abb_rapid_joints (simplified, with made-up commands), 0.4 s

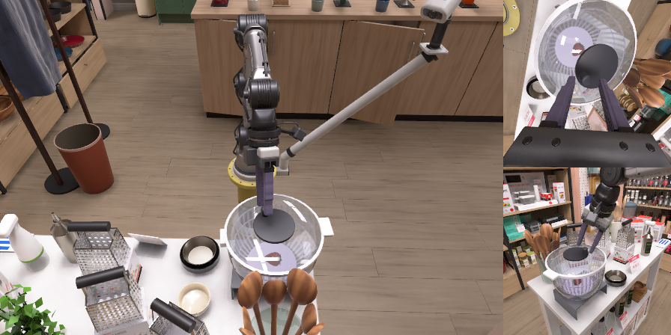R joints -4 -8 13 93 -1 57 78, 413 23 252, 42 1 -91, 87 27 40, 40. Camera 915 -9 828, -74 1 -68, 1 100 0
MoveAbsJ [-3.6,-7.6,13.5,92.7,-0.8,56.9,78.1], v10, fine, tool0;
g_MoveTo 39.7;

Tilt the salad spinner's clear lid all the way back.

MoveAbsJ [-3.6,-15.1,17.0,101.0,-1.4,41.6,37.2], v100, fine, tool0;
g_MoveTo 35.7;
